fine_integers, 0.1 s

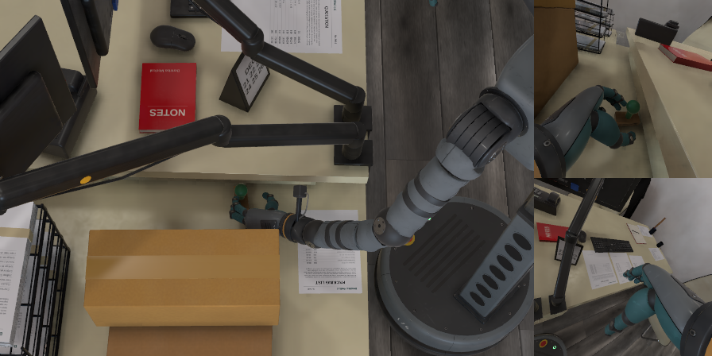R 383 7 562, 0 0 -100, 100 0 0, 96, tips 15 -12 123, 21 106 124, 4 106 125, -13 107 122, -28 104 102. L 416 410 54, 68 -36 -63, -48 -88 -2, 54, tips 15 -13 124, 24 -83 126, 6 -82 125, -10 -40 65, -21 -39 59. Camera -185 958 2008, 29 -29 -91, -69 -73 1
38252,680,56170,-22222,-22204,33,9600,1492,-1201,12307,2112,10562,12425,393,10631,12533,-1256,10666,12164,-2816,10434,10224,41593,41010,5448,25885,-6770,12325,5407,1490,-1329,12449,2356,-8293,12562,608,-8178,12541,-992,-4004,6530,-2117,-3896,5885

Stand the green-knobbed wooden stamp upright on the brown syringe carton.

38250,711,56165,-22221,-22200,13,9600,1492,-1200,12307,2112,10562,12425,393,10631,12533,-1256,10666,12164,-2816,10434,10224,42347,40479,4934,25763,-6682,12369,4922,1486,-1803,12399,2355,-8049,12511,608,-7944,12491,-983,-4059,6472,-2112,-3956,5831
